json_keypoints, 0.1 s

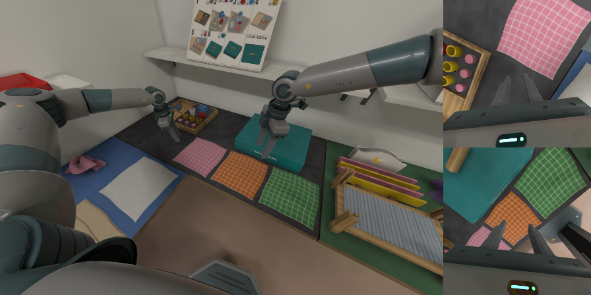R 582 -1 947, 1 8 -100, -92 -40 -4, 62. L 653 454 830, 15 -11 -98, -91 -39 -10, 35. Base. Head 18 45. Camera 133 27 1376, 67 22 -71, 31 -95 0
{"right": {"points": [580.4, -10.9, 1066.3, 619.2, 15.3, 948.5, 544.1, -17.3, 945.0]}, "left": {"points": [634.5, 466.9, 947.6, 627.7, 443.0, 827.0, 678.1, 464.7, 832.5]}, "base": [0.0, 0.0, 0.000], "head": [0.313, 0.785]}

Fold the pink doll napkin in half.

{"right": {"points": [605.4, 34.3, 1038.0, 644.4, 55.5, 920.2, 570.6, 38.0, 917.1]}, "left": {"points": [654.7, 452.5, 945.8, 640.5, 432.0, 825.2, 693.7, 445.9, 829.2]}, "base": [0.1, 0.0, 0.000], "head": [0.314, 0.785]}
